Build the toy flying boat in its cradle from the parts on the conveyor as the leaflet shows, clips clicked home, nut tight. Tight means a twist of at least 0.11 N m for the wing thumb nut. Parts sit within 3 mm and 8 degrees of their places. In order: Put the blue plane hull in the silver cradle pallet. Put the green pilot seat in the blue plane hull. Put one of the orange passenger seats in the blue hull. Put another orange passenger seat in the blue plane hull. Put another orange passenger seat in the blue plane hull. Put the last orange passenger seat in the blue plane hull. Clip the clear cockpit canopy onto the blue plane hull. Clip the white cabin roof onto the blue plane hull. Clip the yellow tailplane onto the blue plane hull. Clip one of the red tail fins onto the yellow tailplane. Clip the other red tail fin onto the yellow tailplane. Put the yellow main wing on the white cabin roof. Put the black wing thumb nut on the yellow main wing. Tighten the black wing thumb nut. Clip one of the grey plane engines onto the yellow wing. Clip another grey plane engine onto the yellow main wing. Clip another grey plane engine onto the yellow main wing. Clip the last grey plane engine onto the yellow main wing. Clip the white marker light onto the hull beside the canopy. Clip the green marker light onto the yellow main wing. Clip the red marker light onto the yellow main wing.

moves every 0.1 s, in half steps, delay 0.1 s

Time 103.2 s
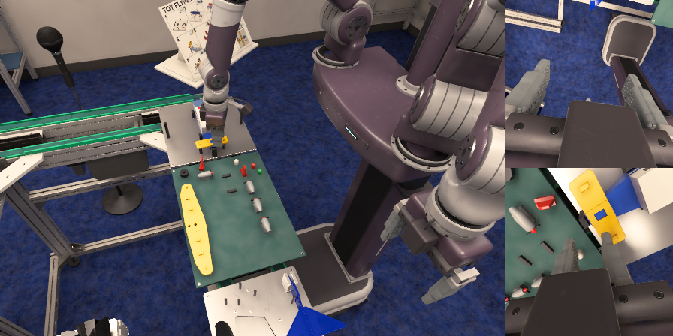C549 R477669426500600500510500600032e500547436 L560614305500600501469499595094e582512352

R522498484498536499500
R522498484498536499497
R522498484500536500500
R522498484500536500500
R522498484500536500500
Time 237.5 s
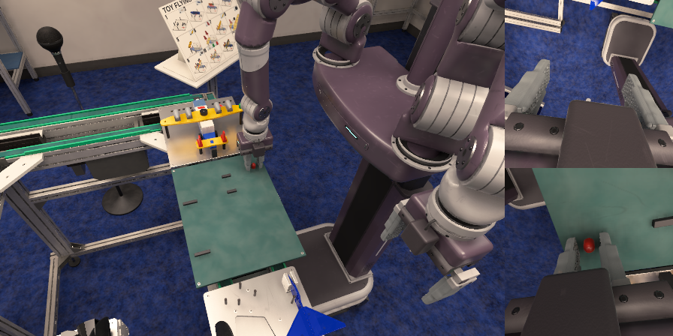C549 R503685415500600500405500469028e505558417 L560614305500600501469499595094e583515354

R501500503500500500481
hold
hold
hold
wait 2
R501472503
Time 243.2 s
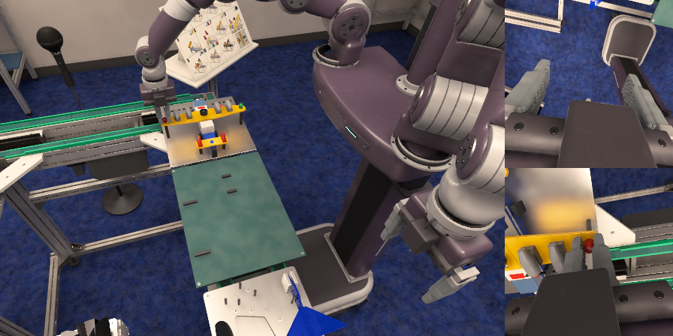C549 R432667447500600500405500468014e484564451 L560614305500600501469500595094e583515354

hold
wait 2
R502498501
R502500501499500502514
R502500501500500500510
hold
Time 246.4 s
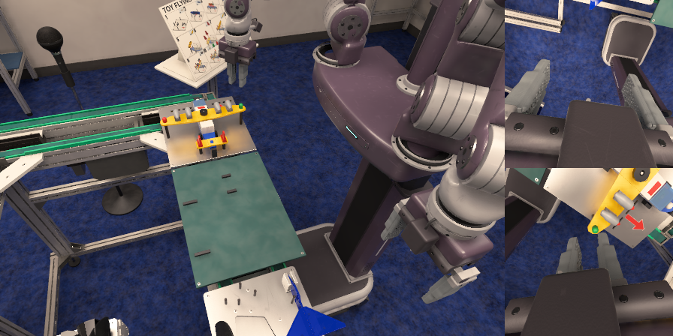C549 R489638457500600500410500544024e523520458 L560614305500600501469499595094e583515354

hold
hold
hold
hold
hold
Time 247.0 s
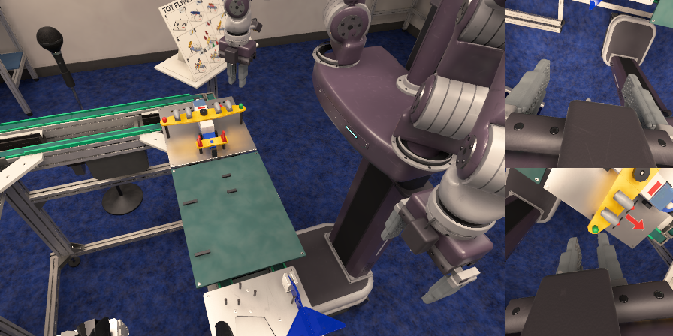C549 R489638457500600500410500544024e523520458 L560614305500600501469499595094e583515354

done
